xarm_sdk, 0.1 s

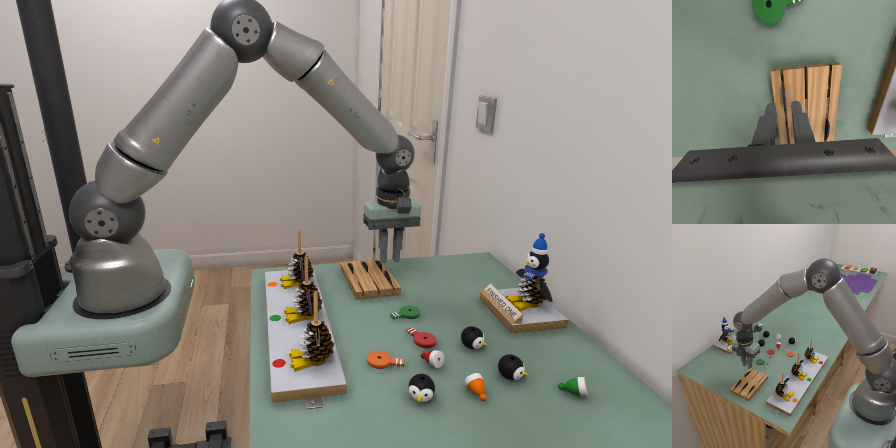R 567 72 78, 0 0 -100, -100 -4 0, 18. Base. Camera 303 -783 485, 16 92 -35, 99 -17 0
arm.set_servo_cartesian([567.1, 71.6, 78.3, 179.9, 0.1, -87.4])
arm.set_gripper_position(137)
base.move(0.0, 0.0, 0.0)

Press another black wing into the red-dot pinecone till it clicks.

arm.set_servo_cartesian([566.9, 70.8, 78.2, 180.0, 0.1, -87.4])
base.move(0.0, 0.1, 0.0)
